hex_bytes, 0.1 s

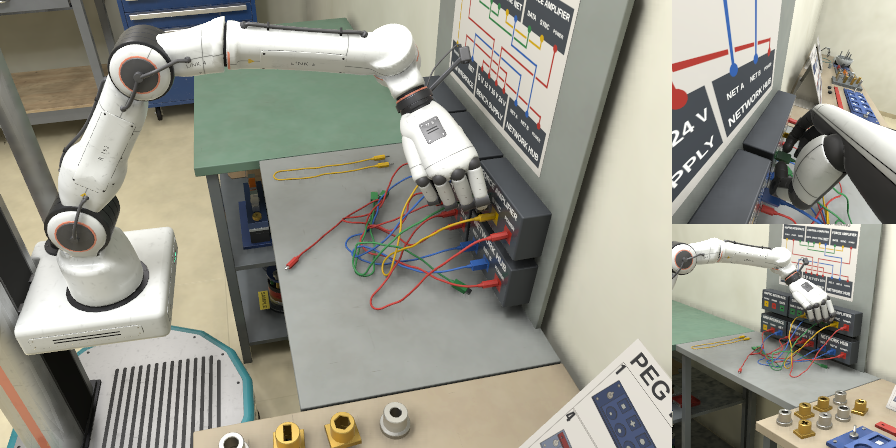R 230 609 831, 40 91 7, 17 0 -99, 9, tips 25 45 155, 25 88 157, 9 62 105, -14 59 92, -31 55 84. Base. Camera 775, -2 62 78, 100 3 0

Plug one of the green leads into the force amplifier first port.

7B18027A9800800800EEB800800800800800800800800800800800800800800800800800800
